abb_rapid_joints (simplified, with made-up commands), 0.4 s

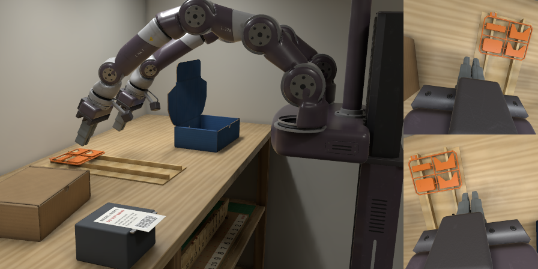R joints -26 55 11 57 -23 34 44, 650 39 108, 47 -2 -88, -4 -100 0, 7. L joints 7 42 21 66 11 23 -18, 658 243 108, 46 -2 -89, -5 -100 0, 7. Torso joints 673. Base. Camera -61 1390 447, 30 -93 -23, -95 -31 2
T_ROB_R: MoveAbsJ [-25.6,54.6,10.6,57.4,-22.8,34.4,44.3], v10, fine, tool0;
T_ROB_R: g_MoveTo 7.4;
T_ROB_L: MoveAbsJ [6.7,42.2,21.4,65.9,10.9,23.4,-18.3], v10, fine, tool0;
T_ROB_L: g_MoveTo 6.9;
Set_torso [672.8];
Set_base [0.0,0.0,0.0];

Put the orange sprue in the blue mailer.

T_ROB_R: MoveAbsJ [-25.6,55.4,10.4,56.3,-23.6,33.6,44.7], v20, fine, tool0;
T_ROB_R: g_MoveTo 8.7;
T_ROB_L: MoveAbsJ [6.7,42.8,21.3,65.3,10.4,22.1,-17.6], v20, fine, tool0;
T_ROB_L: g_MoveTo 8.4;
Set_base [0.0,-0.1,0.0];
